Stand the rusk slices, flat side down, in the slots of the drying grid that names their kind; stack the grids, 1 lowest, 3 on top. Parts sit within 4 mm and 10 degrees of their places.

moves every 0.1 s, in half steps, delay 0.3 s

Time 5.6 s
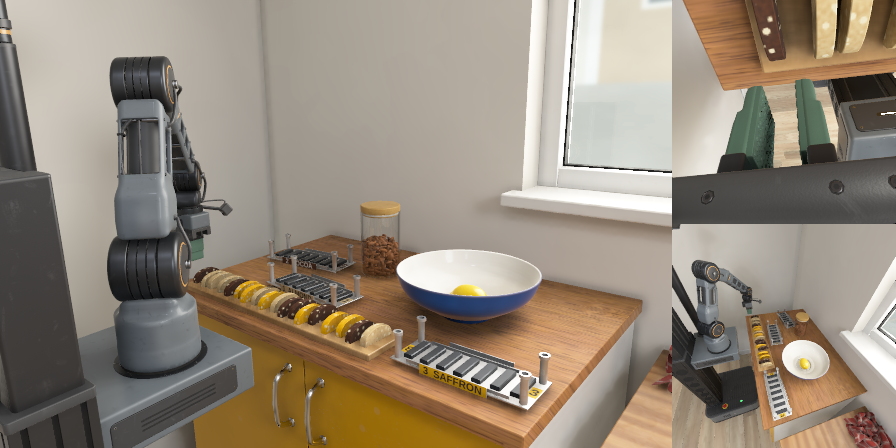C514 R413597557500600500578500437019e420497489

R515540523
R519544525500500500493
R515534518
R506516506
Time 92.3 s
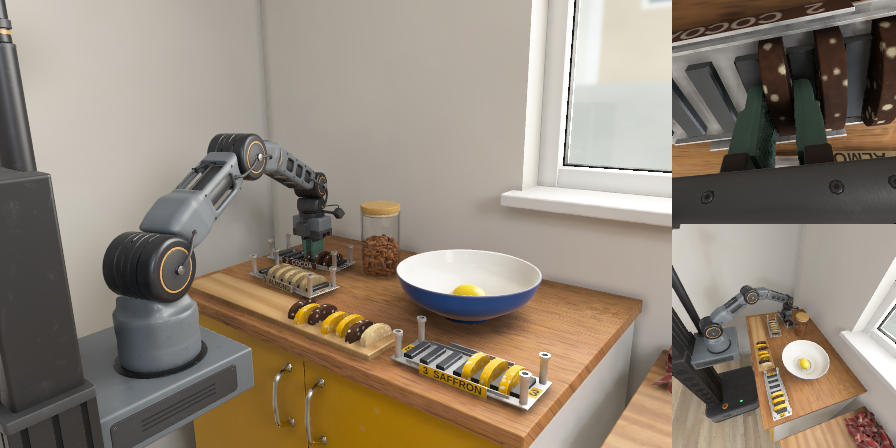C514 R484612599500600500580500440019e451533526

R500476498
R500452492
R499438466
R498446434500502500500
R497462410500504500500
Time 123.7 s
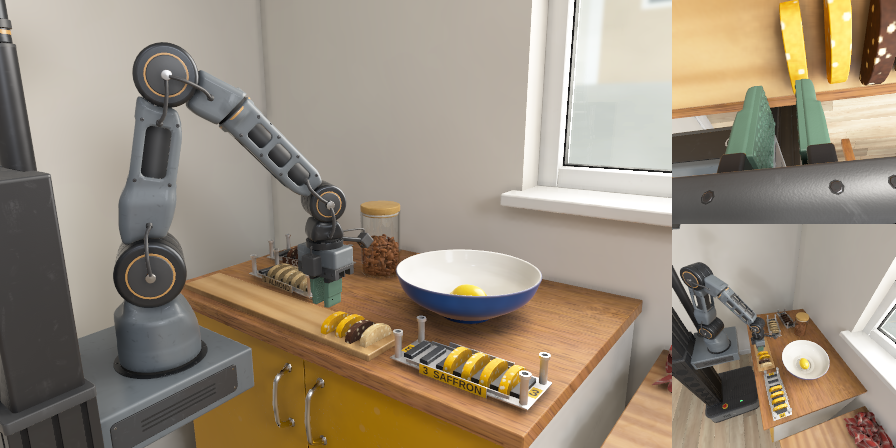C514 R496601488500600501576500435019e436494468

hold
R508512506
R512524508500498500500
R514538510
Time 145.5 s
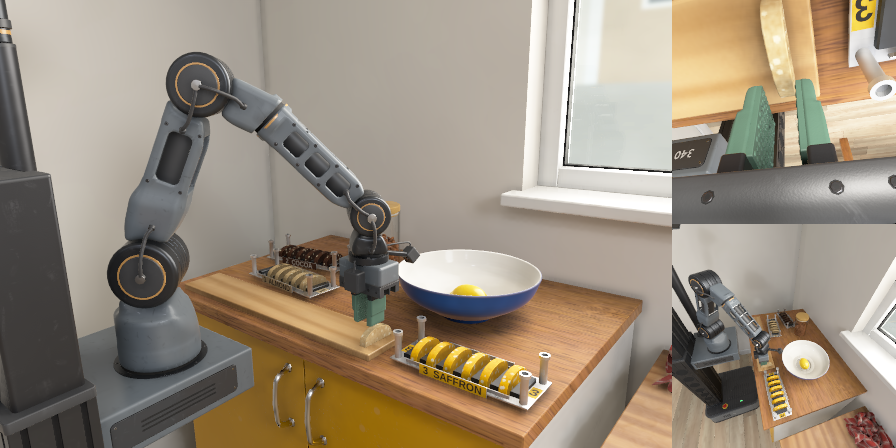C514 R515603472500600500572501431019e451498466

R510544508500502498493
R504532506
R502514504
hold
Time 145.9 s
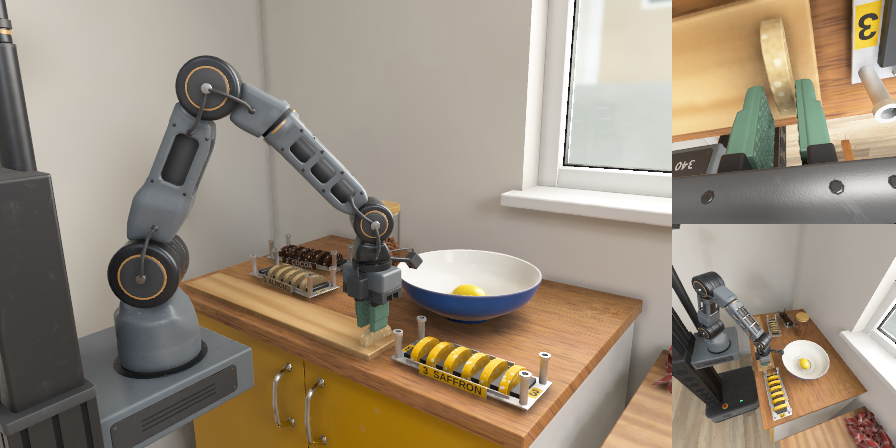C514 R517607473500600500571500430019e454499467

hold
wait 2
R500476500
R498452504
R485436529
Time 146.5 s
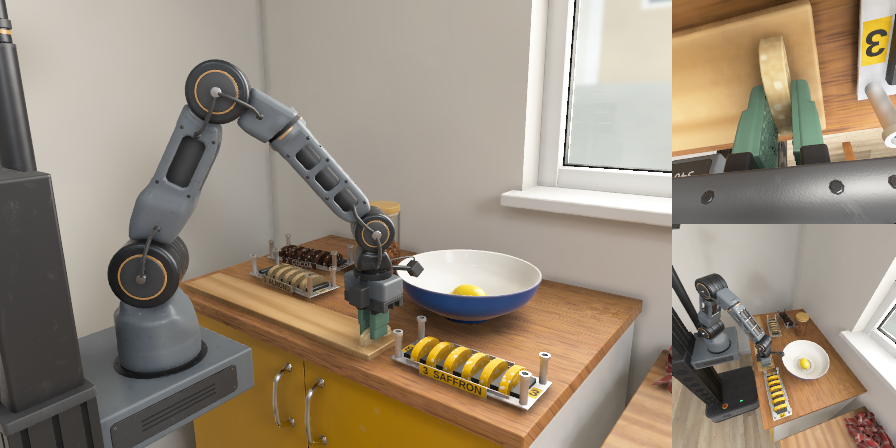C514 R517610474501600500571500429014e457501467

R468438557
R453458580
R445478590498502502500
R443494598
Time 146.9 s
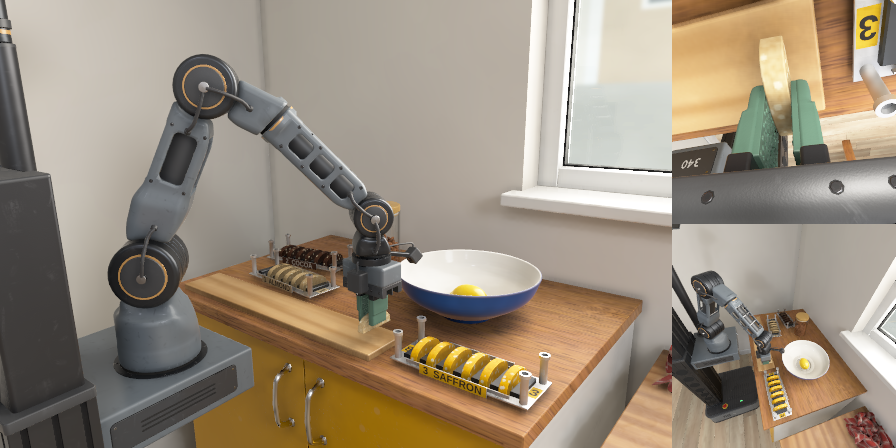C514 R516602476501600500571500430014e451498467

R443498598
R443500598
R441502598
R443502600502502500497
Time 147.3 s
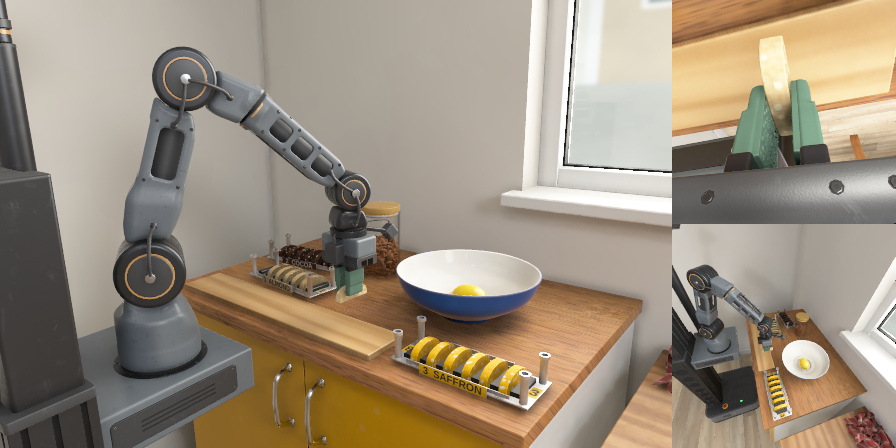C514 R506596494500600499570499429014e442496471

R443502600502502500496
R443500600500502500508
R443502598
R443502600
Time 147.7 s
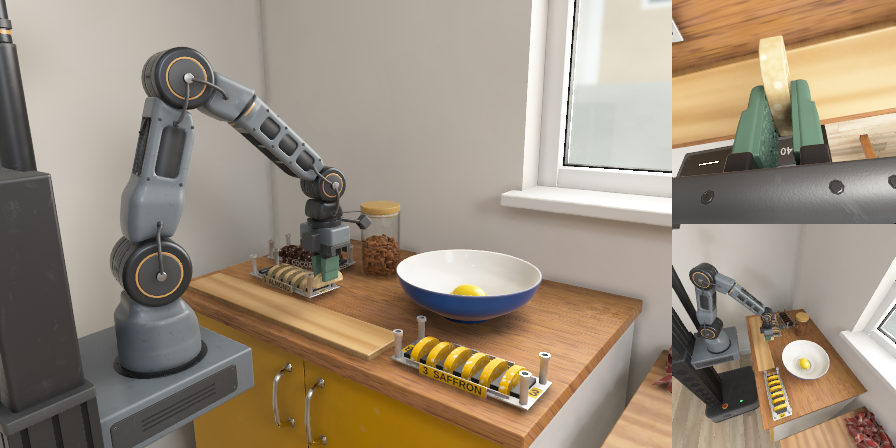C514 R494596514500600499570499429014e438495475

R443502600
R443500600
R443502600502502500500
R443502600
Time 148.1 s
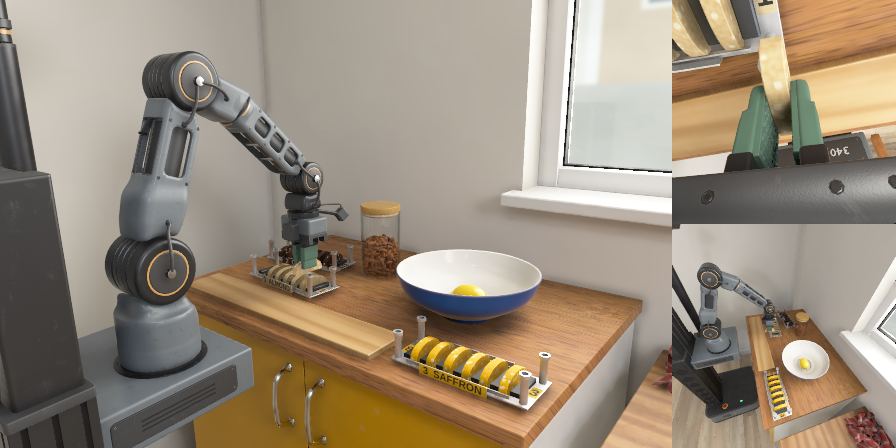C514 R482596535500600499569499428013e438497482

R443504600
R443512600
R445522596
R459534575500502500500
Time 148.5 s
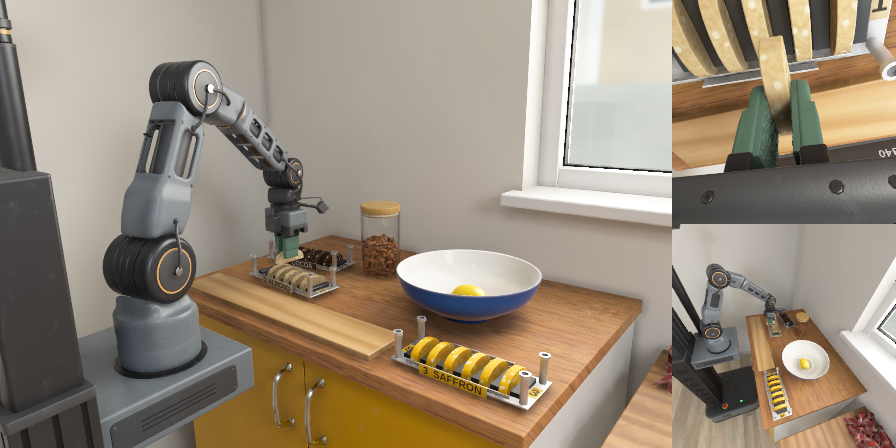C514 R470596555500600499569499427013e437500492

R474544547
R489550522
R496546508
R500528500
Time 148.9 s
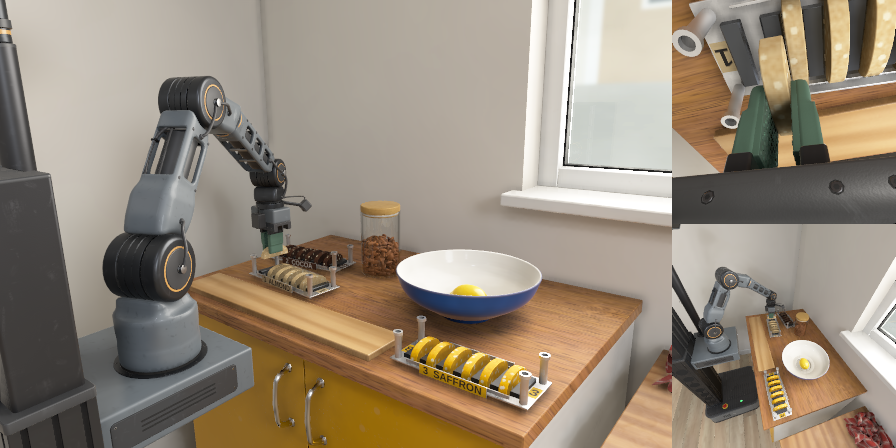C514 R459600574500600499568499427013e436506505

R500510500
hold
R500500500
R500502500
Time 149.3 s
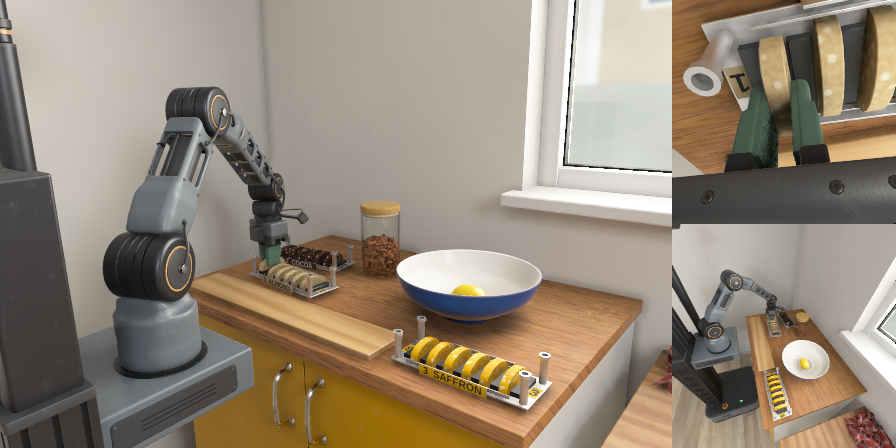C514 R457609577500600499568499427013e437510511

R502508500502500500500
R502516502504500500500
R502516500
R500510500500500500510
R500504500500500500506
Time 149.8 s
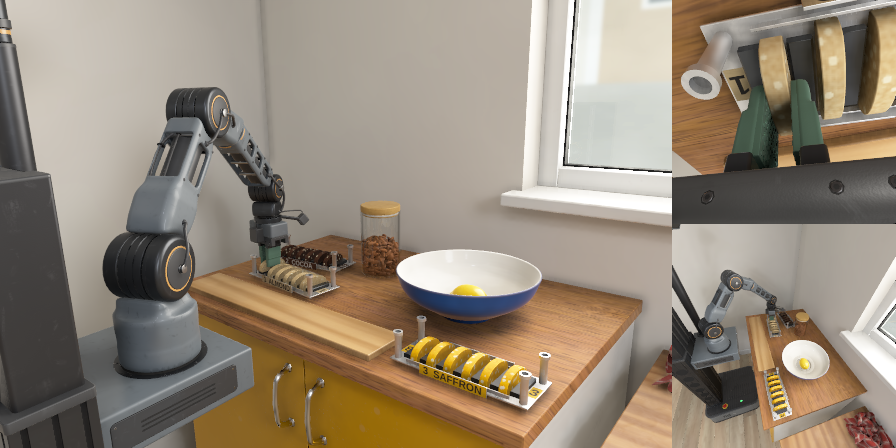C514 R457609577500600500568500427013e437510511

hold
hold
hold
hold
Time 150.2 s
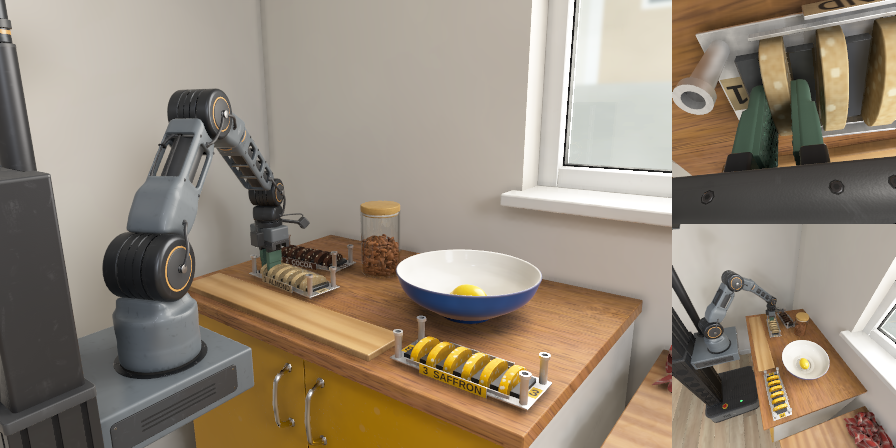C514 R457612577500600501568500427013e437511512

hold
hold
R500460500
R502424506500506500540
R507424534500530500540
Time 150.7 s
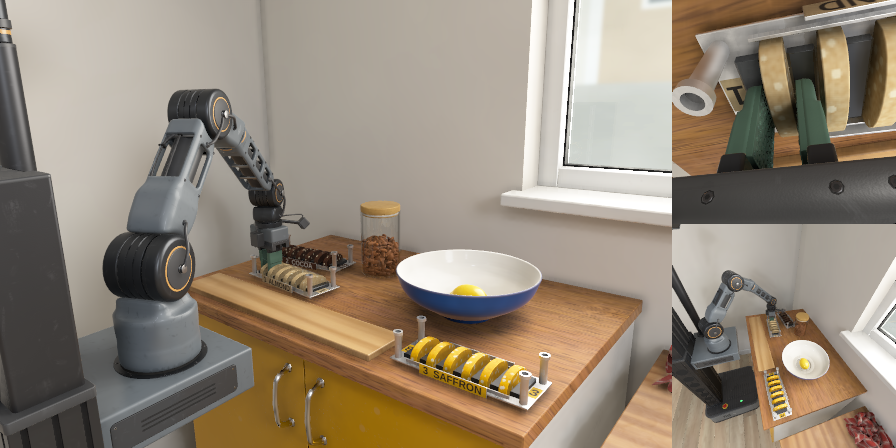C514 R457612577500600501568501427019e437511512

R512456568500558502540
R515484592500574502540
R515496598500578500540
R517500597500578500540
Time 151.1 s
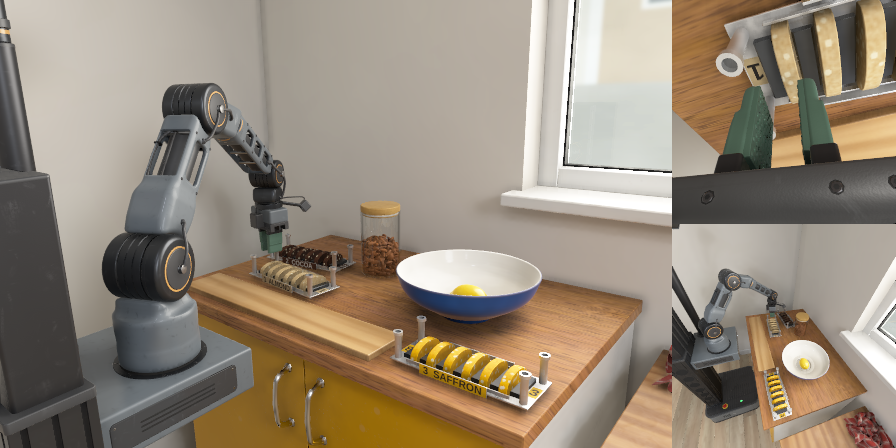C514 R458599581500600501557501418026e436508509

R517502597500576500540
R515506588500576500533
R513510576500578500500
R508516552500578500500
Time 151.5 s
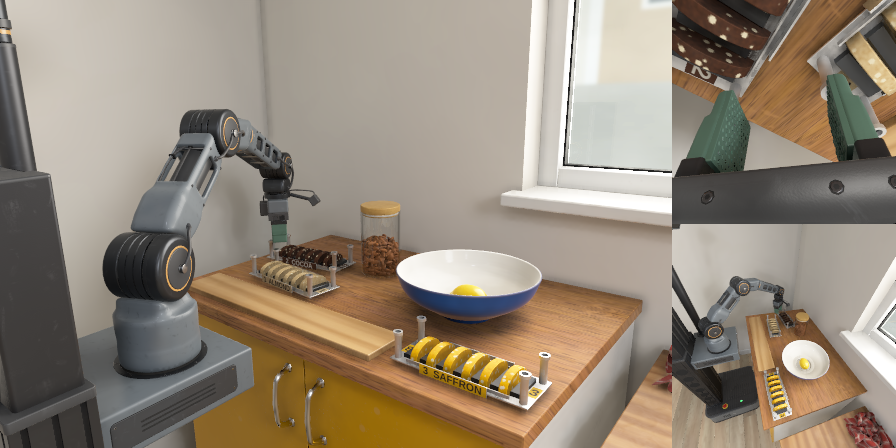C514 R462598601499600501505501400062e439521521

R505518528500572500500
R502512510502546498500
hold
R500500500502502500500
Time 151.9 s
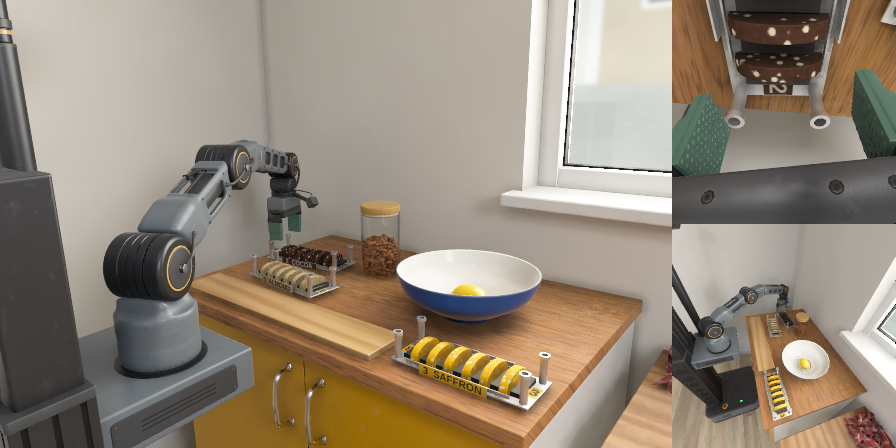C514 R464601615499600500452500412091e442539533

hold
hold
R500524500498500500500
R500548502
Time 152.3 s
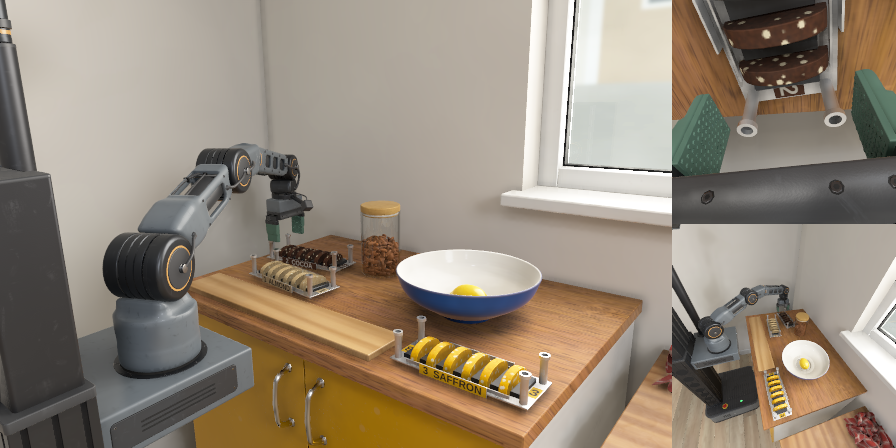C514 R464602615500600501441501420091e442542534

R500562502
R500554500
R500536498
R500518500
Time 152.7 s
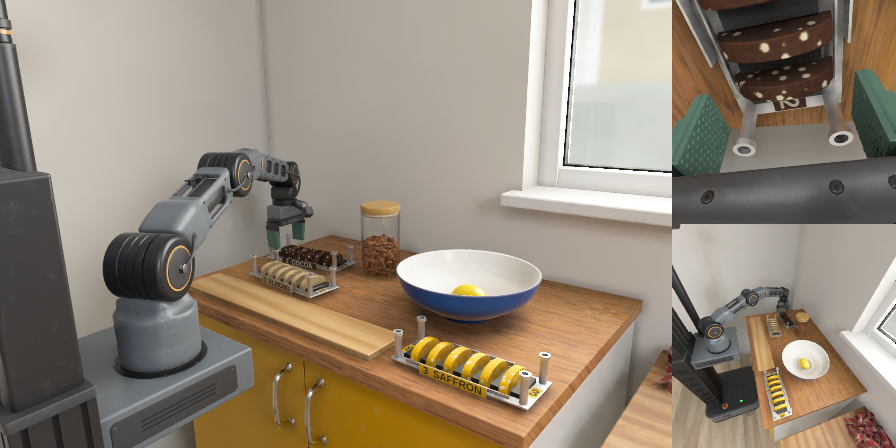C514 R464608616500600500441500420091e442544534

R500506500
hold
hold
R500500500500500500460
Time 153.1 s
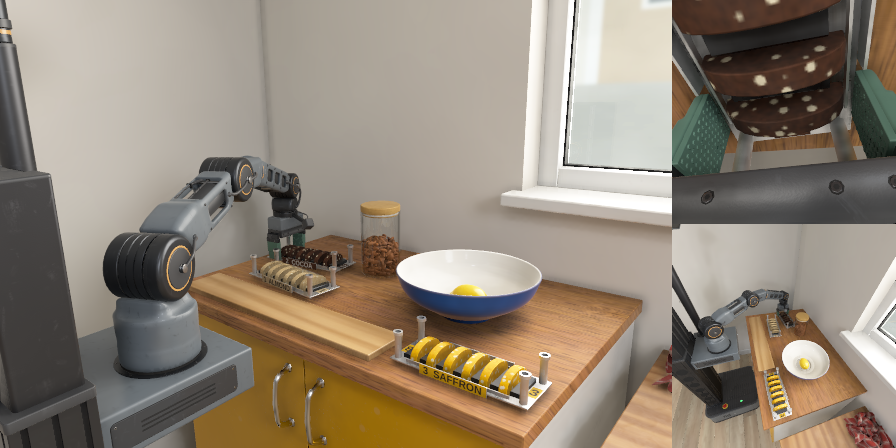C514 R464615616500600500441500420091e442547535

R500500500500500500460
R500500500500500500460
hold
R500500500500500500460
R500500500500500500490
R500500500500500500490
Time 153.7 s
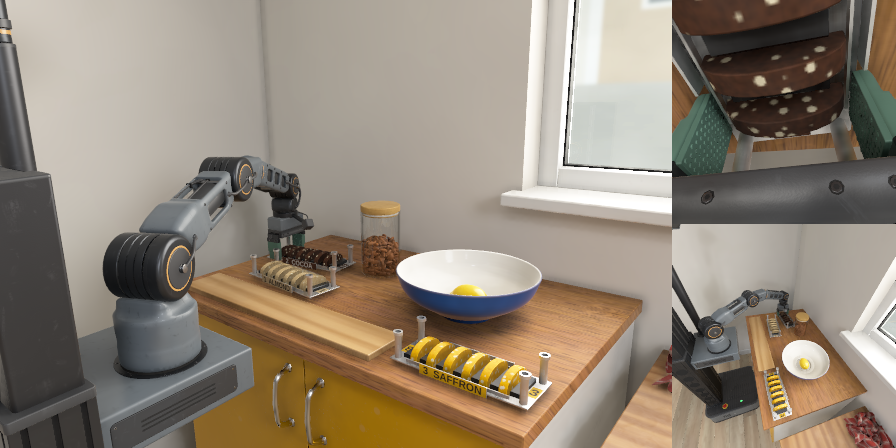C514 R464615616500600500441500420083e442546535

R500500500500500500490
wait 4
R502486500496500496500
R502468498494500492500
R502442492496504492500
R497424482498506494500
R495424460498508496500
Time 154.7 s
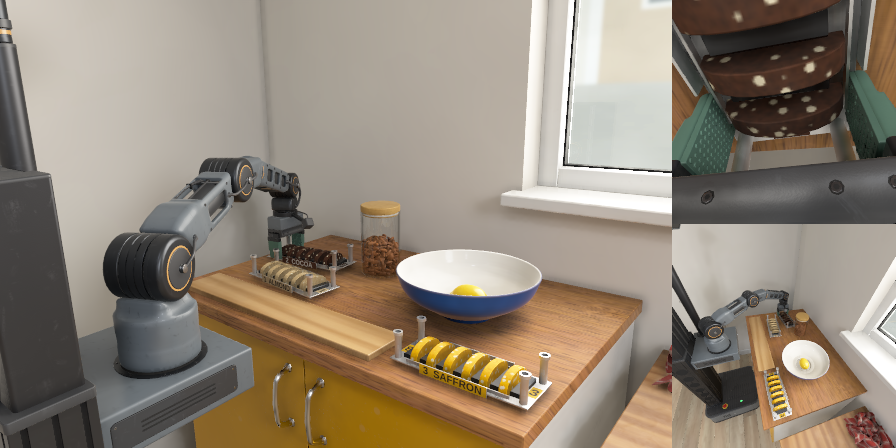C514 R464614616500600499440499420082e442547536

R490438436498508498500
R489456414498508498500
R487474404498508498500
R485488400498508498500
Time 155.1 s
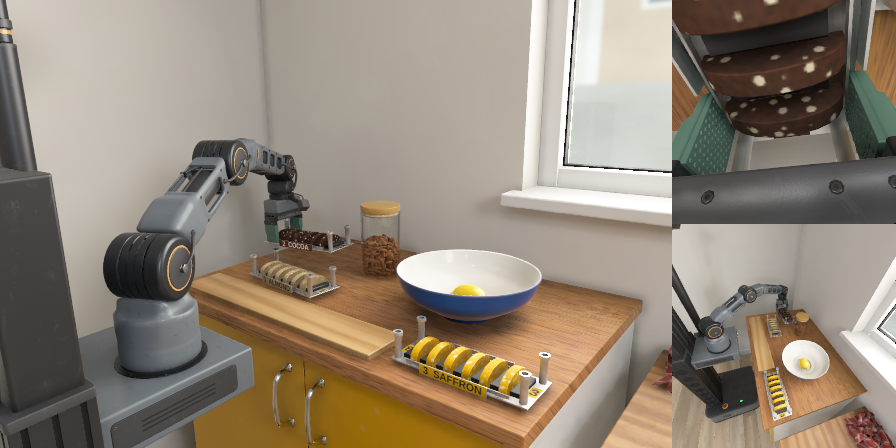C514 R463600610503600498437500422082e441537532

R485496404496508498500
R489500416496508498500
R492502434496508498500
R494504454498508498500
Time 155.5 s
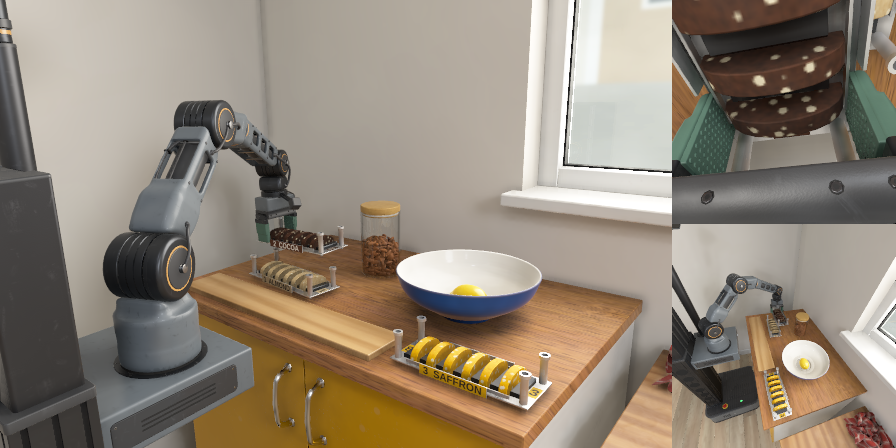C514 R460596591502600499432501427082e438516518

R495504470498508498500
R498502486
R500498496
hold
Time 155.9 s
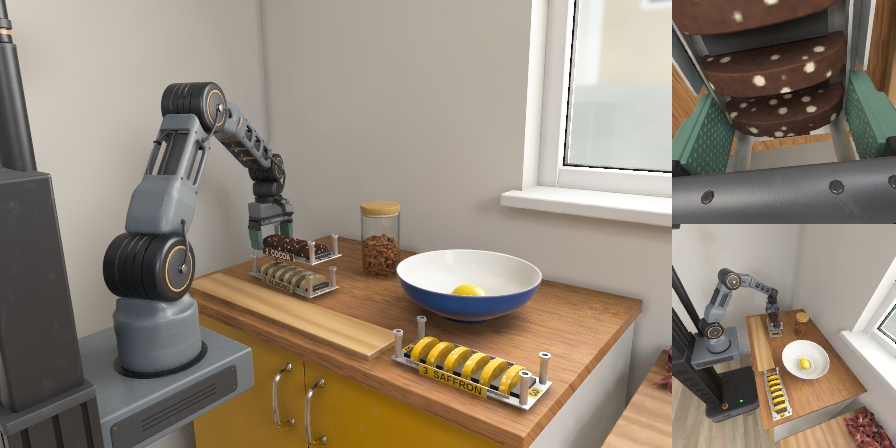C514 R459597579502600499428501431082e436508508

R500496500496500496500
hold
hold
R498506502502500502500
R494514506504500504500
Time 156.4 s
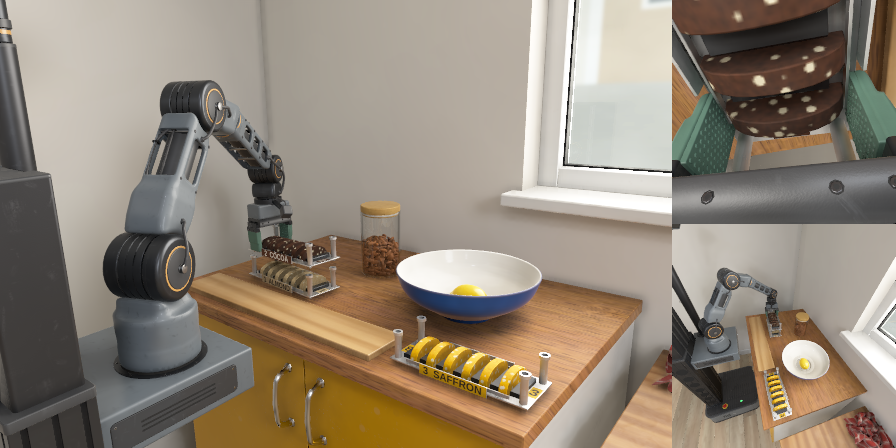C514 R458597578502600498427500432082e436507507

R496518506502500504500
R498514502
R500510500
R500506498
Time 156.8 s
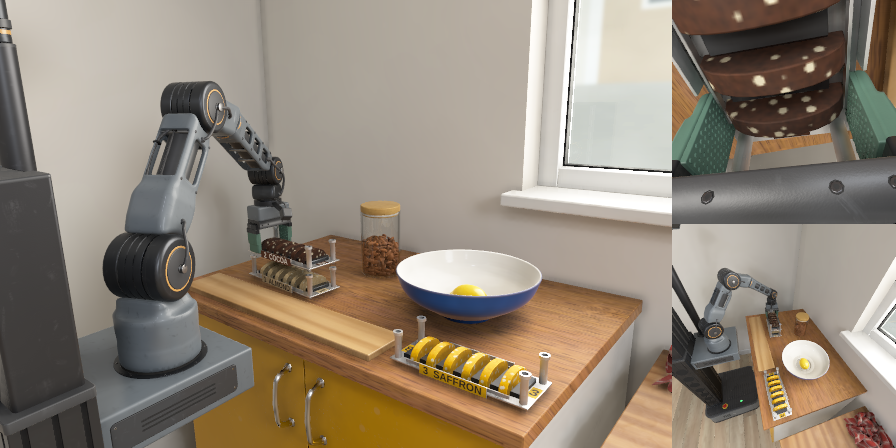C514 R458599578501600500427500432082e436508508

hold
hold
R500504500500500500510
R500504500500500500508
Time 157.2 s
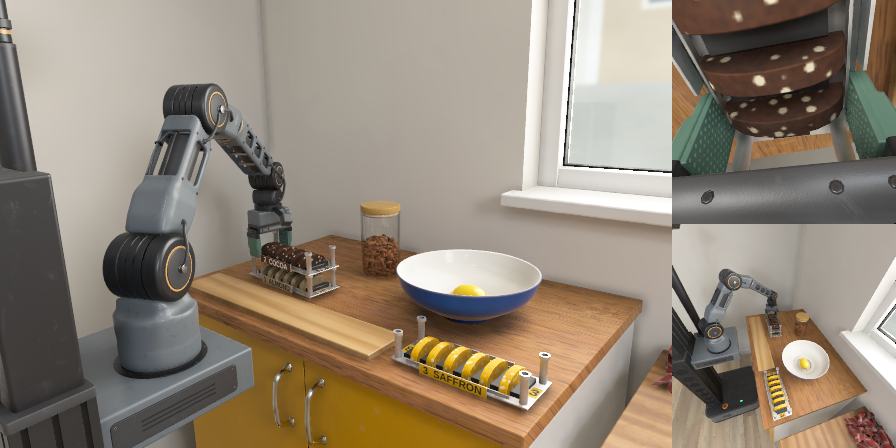C514 R457602579500600500427500432082e436509509

hold
hold
R500492500
R500468500
R506440494
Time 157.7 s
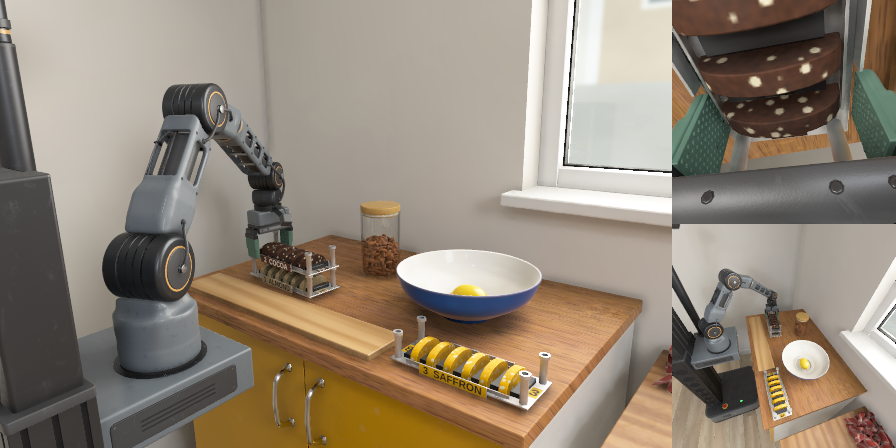C514 R457602579500600500427500432090e436508509

R513420482
R529428461
R546454434500498502500
R557482416
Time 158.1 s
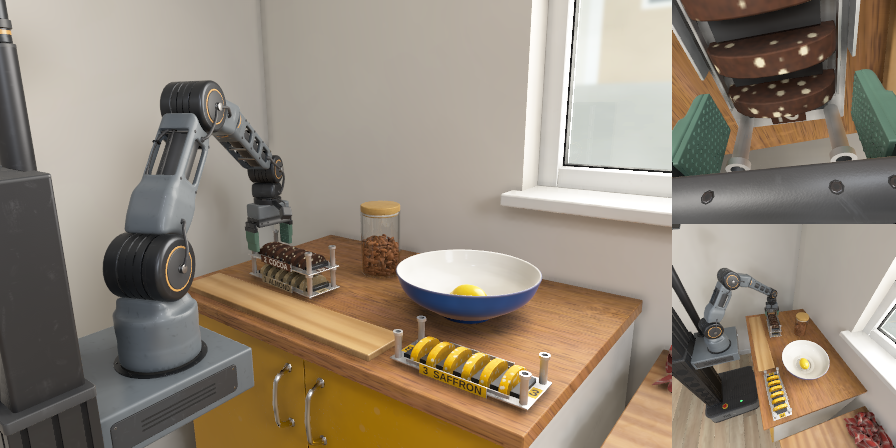C514 R458596578500600500427500432090e436507506

R561494410500498500500
R563498410
R563500410498498500500
R563500412498498500500
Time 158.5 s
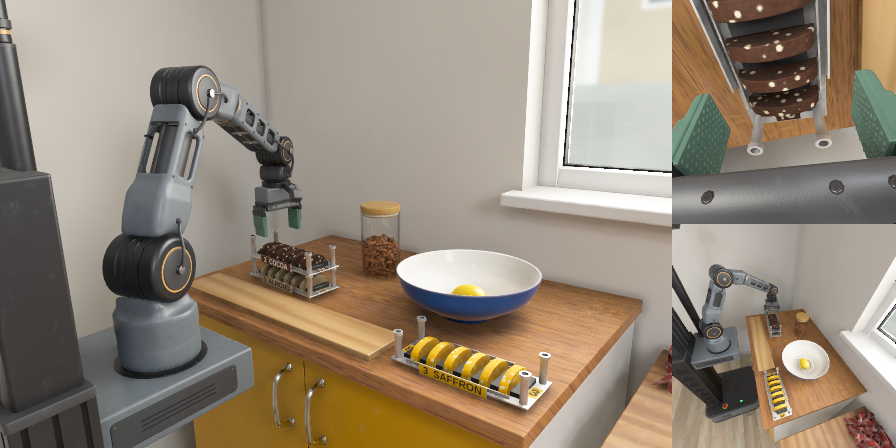C514 R466585566499600501427500431090e436500495

R563502410
R563500408500498498500
R563500408
R563500410498498500500
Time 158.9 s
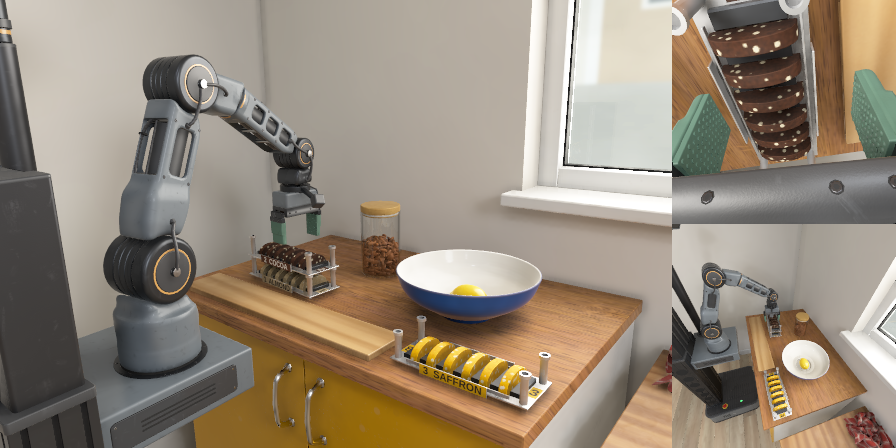C514 R479585548499600501428500430090e437497485

R565502412498498500500
R565502410
R563500410500498500500
R563500410
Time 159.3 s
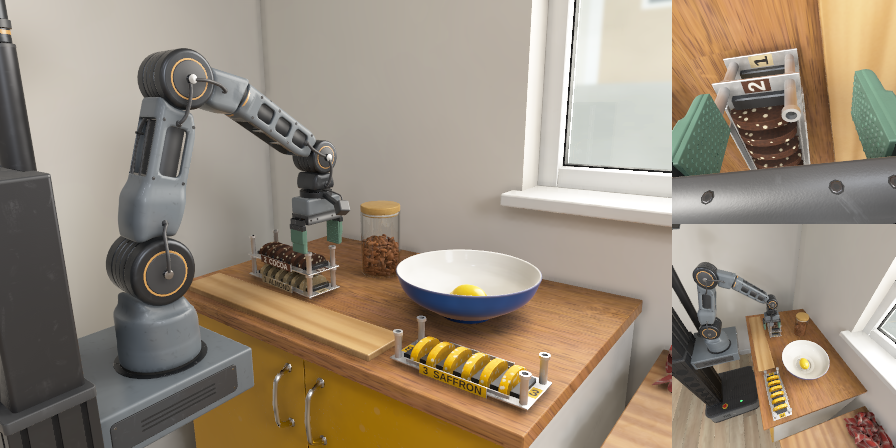C514 R492585529500600501429500429090e437495477

R565502410500498498500
R565502410498498498500
R565500410498498500500
R565500412500498500500
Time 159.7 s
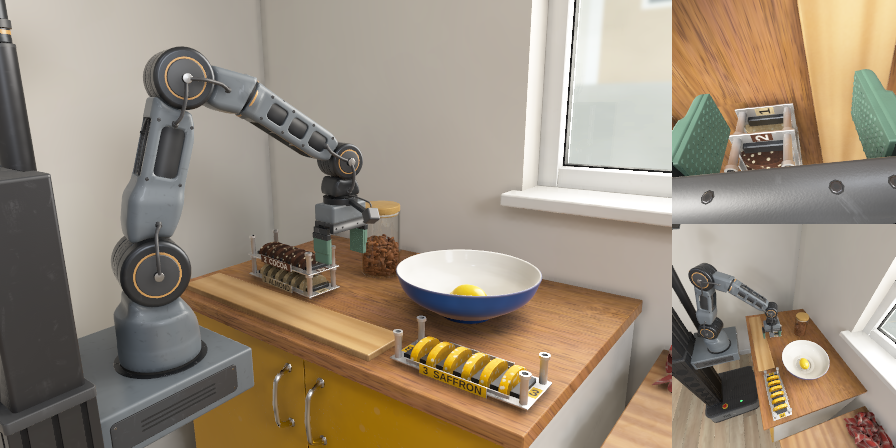C514 R505585510499600501430500429090e440495473

R565502410500498500500
R563504412
R565508412498498498500
R561522414
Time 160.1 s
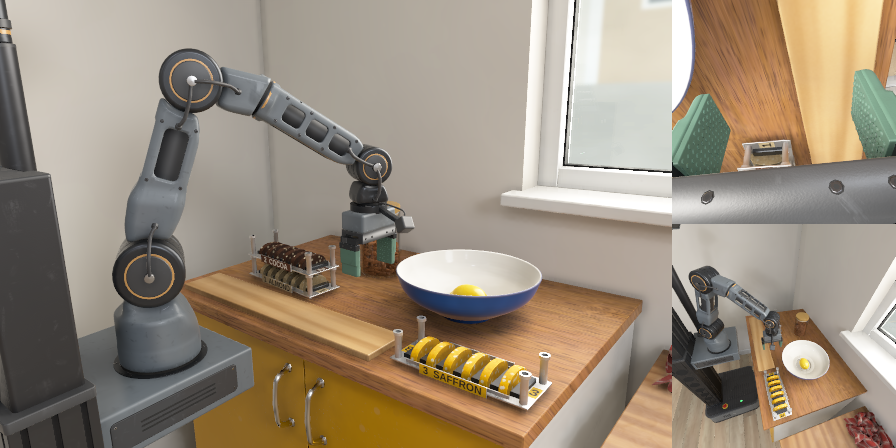C514 R518585491499600501431500428090e446497470

R557542420498498500500
R546558436500498500500
R531568459
R515562479500498498500
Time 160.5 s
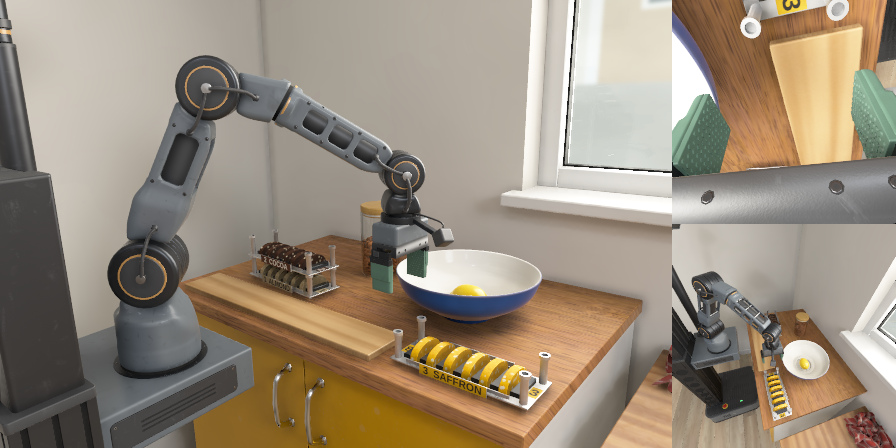C514 R531587473500600501432500427090e455500466

R506546494
R502526498
hold
R500502500
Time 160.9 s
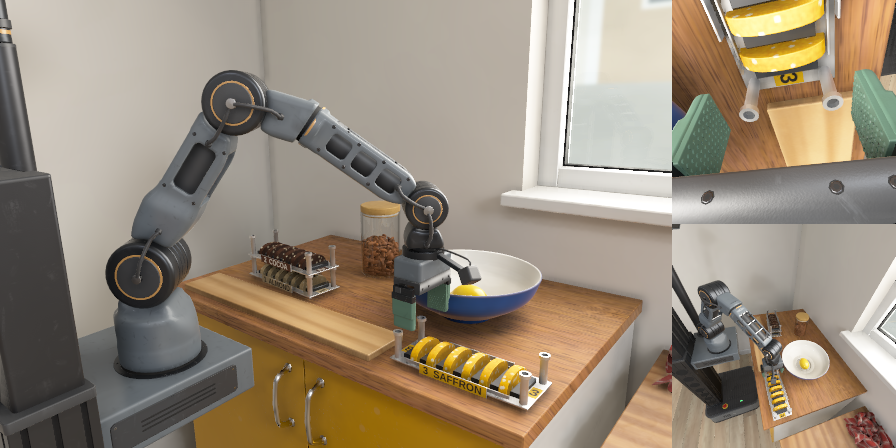C514 R538599463500600501433500426090e465506463

R500500502500498500500
hold
hold
R500520500498500500500
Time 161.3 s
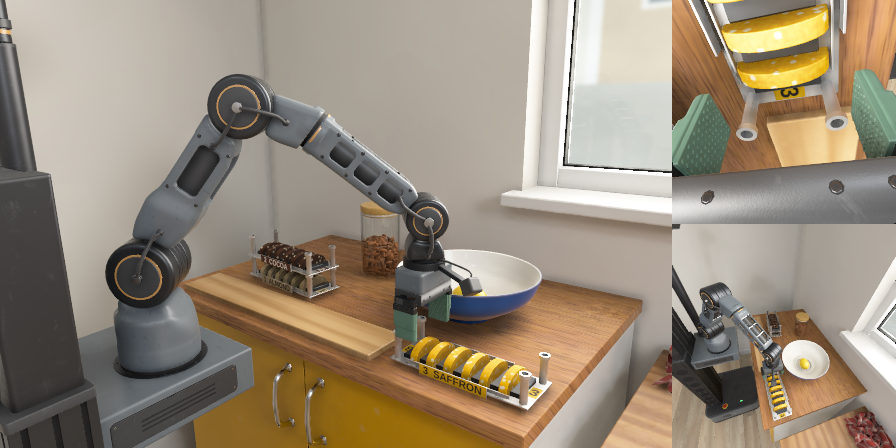C514 R538603462500600501433500426090e467507463

R502540498498500498500
R502552500
R500552500
R498538500
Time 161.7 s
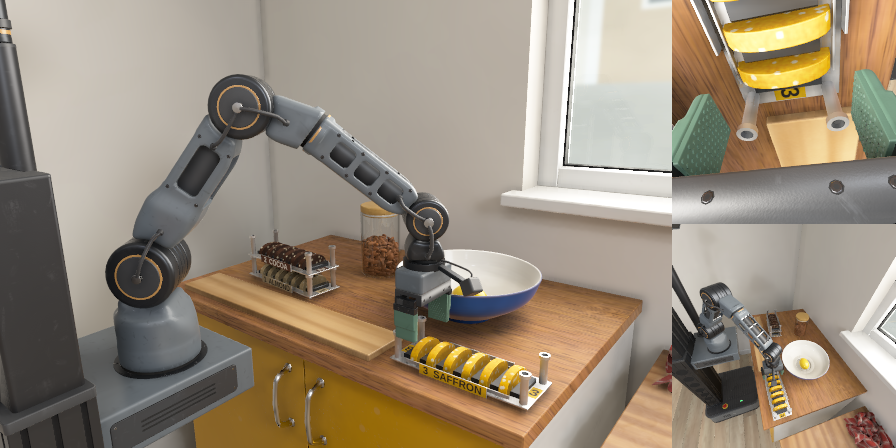C514 R538604463500600500434500425090e467507463

R500520500
hold
R500502500
R500502500500500500460
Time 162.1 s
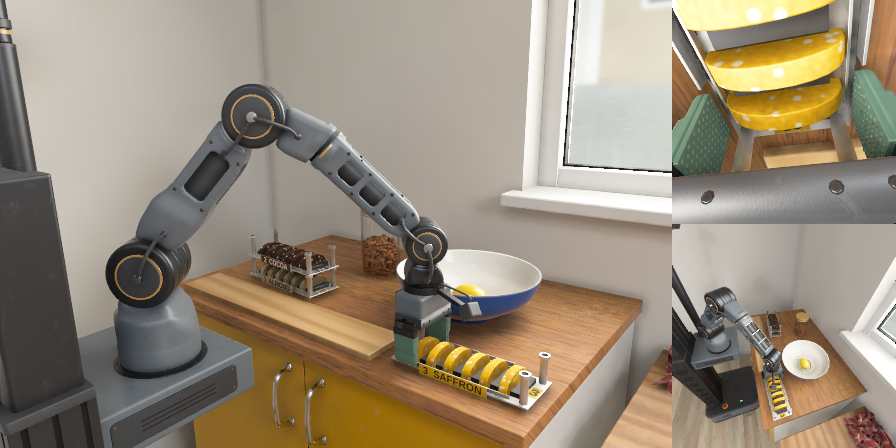C514 R538614463501600500434500425090e472510463

R500502500500500500460
R500500500500500500460
R500500500500500500460
R500500500500500500490
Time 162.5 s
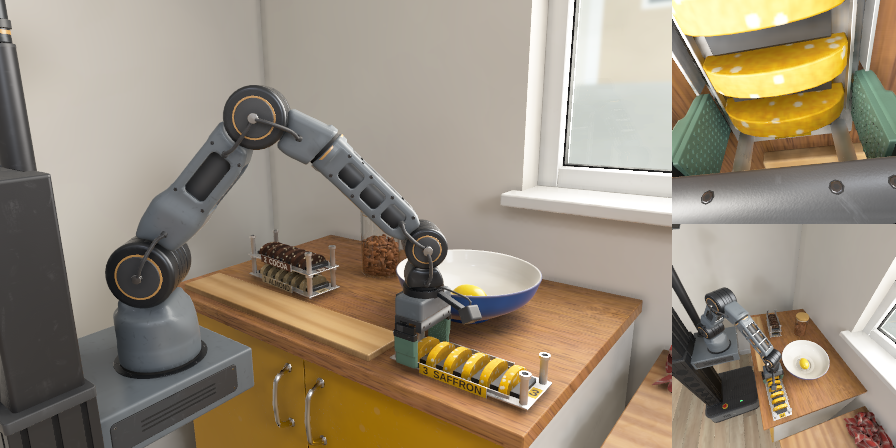C514 R538615463501600500434501425090e472511463

R500502500500500500490
R500502500500500500490
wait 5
R502486500496500496500
R502468500492500492500
R502442500
R498422504496502496500
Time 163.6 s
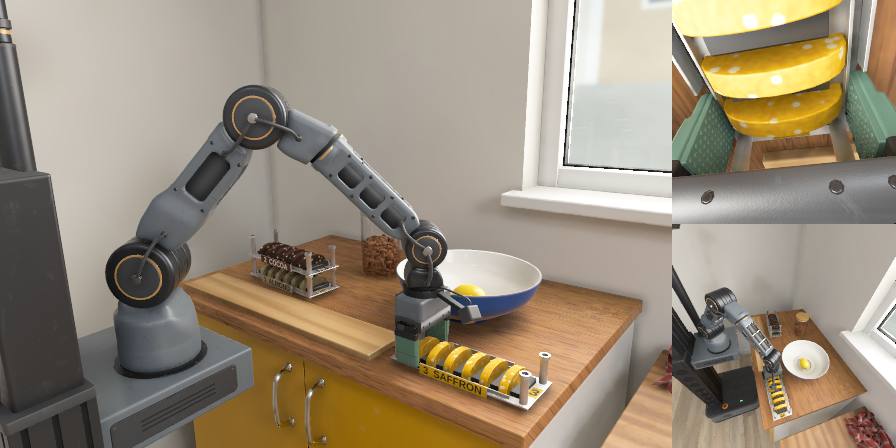C514 R538615463501600500434500425083e472511463

R494406512
R485400525
R471408541
R462424555500502498500
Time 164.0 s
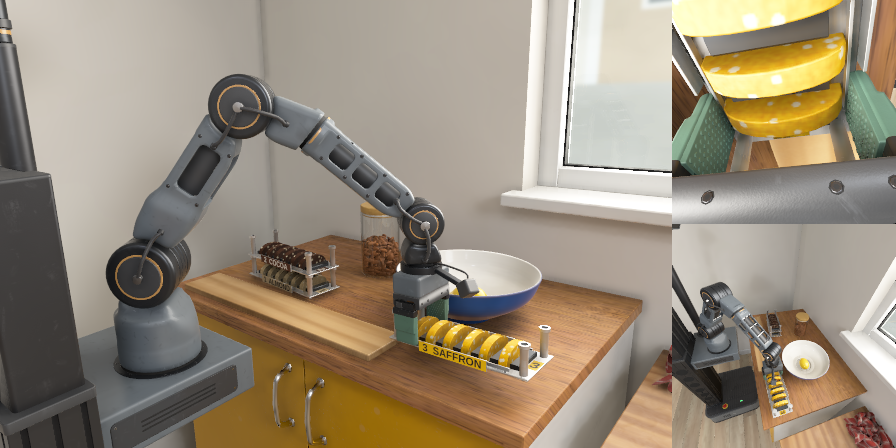C514 R538603463503600497433500426083e467507464

R452448570
R445468580498502498500
R439486586
R441494586
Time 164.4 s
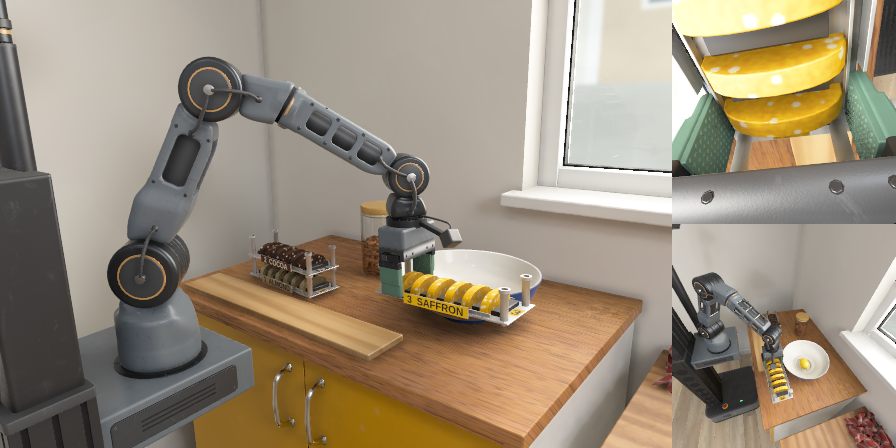C514 R532585472503600497432500427083e455500466

R439498588
R439498588500502498500
R441498586
R441498586
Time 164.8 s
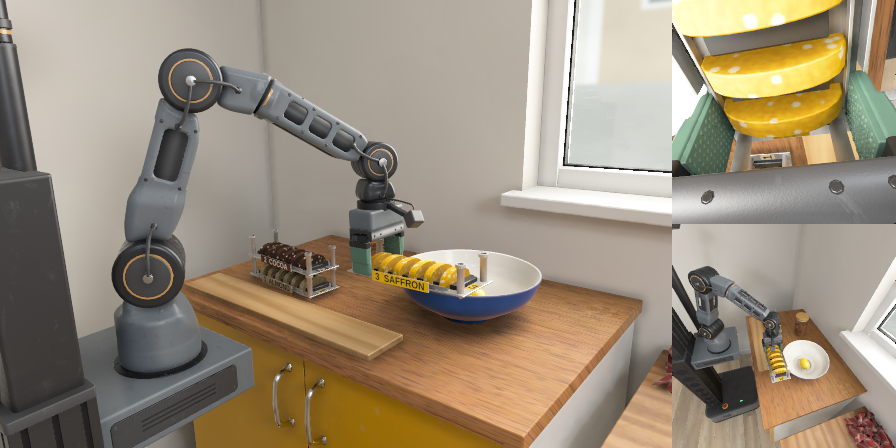C514 R519583490503600497432500427083e445496470

R439500588
R439498588498502500500
R441498588
R441498588500502498500
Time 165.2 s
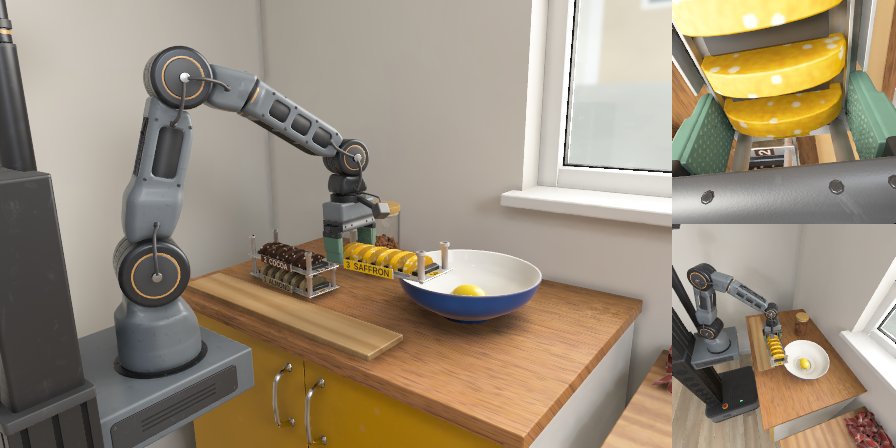C514 R507583508504600497431500428083e439495472

R439500588
R439498588
R441498588
R441498588498502498500
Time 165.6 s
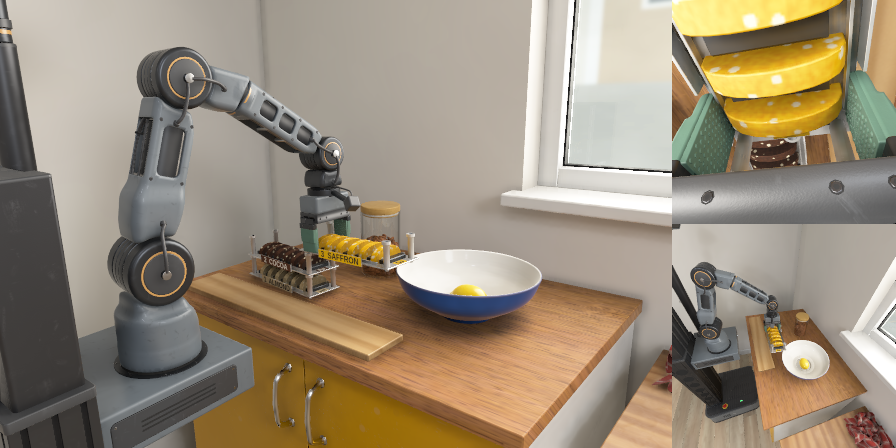C514 R494583526503600497430500429082e437495476

R441500588
R441500588
R439500588500500500500
R439498588500502500500
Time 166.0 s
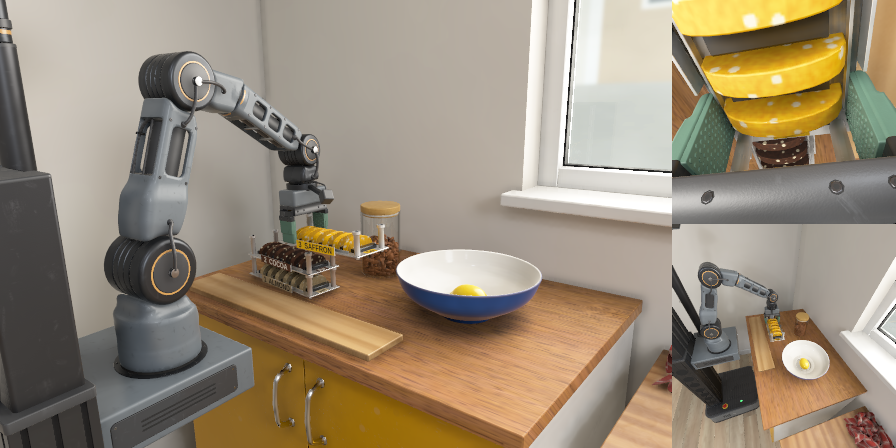C514 R482583545503600497429500430082e436496482

R439500588
R443500586
R451502574498502498500
R462502557
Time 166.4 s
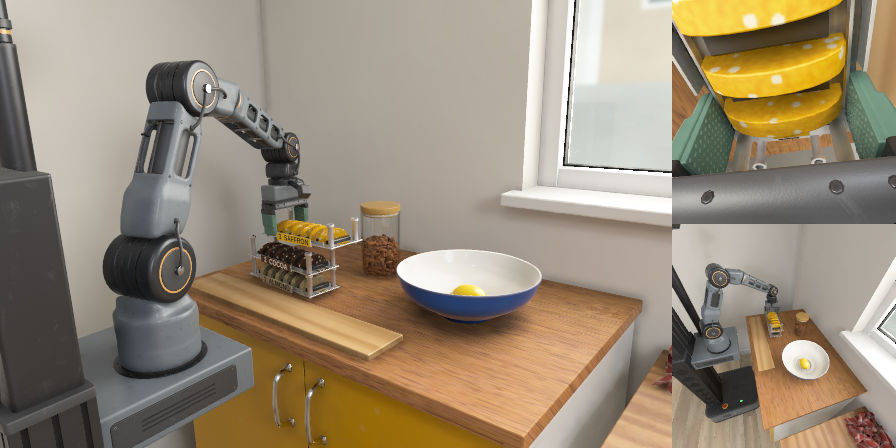C514 R469583563503600497428500430082e436499492

R475504537
R485504523500500498500
R492504510
hold
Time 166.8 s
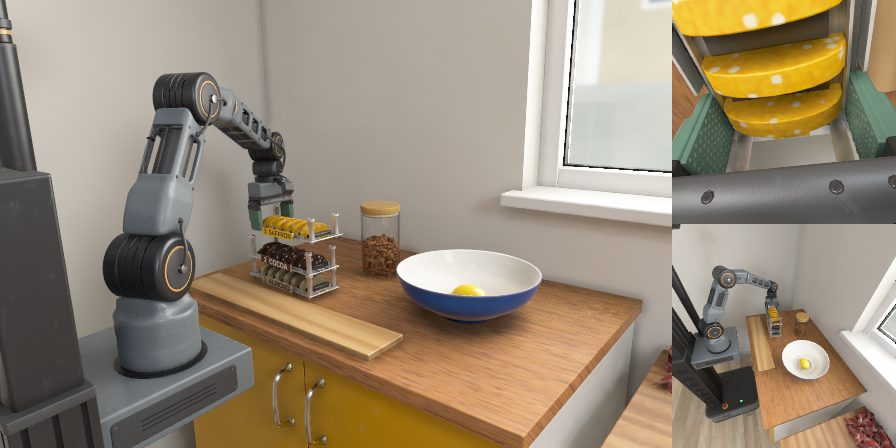C514 R459584577503600497427500431082e435504502

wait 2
R500496498496500498500
hold
R500504500500500500500
R500512500504500502500
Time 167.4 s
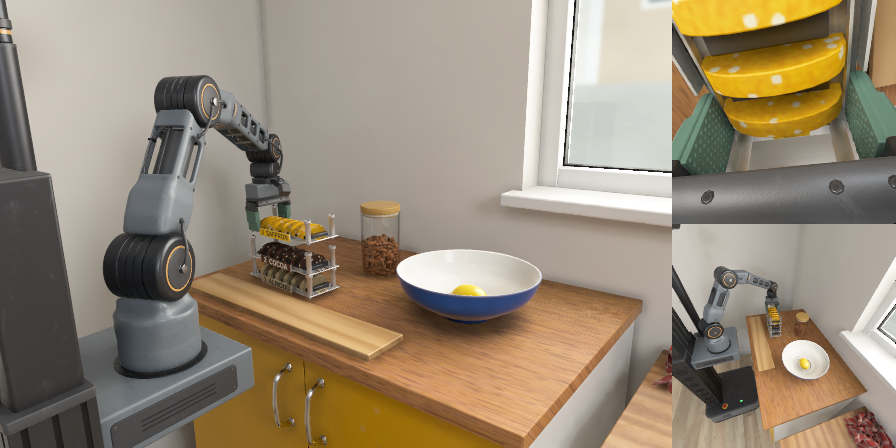C514 R458585579503600498427500431082e434505504

R500514498
R500512498
R500510498
R500506500
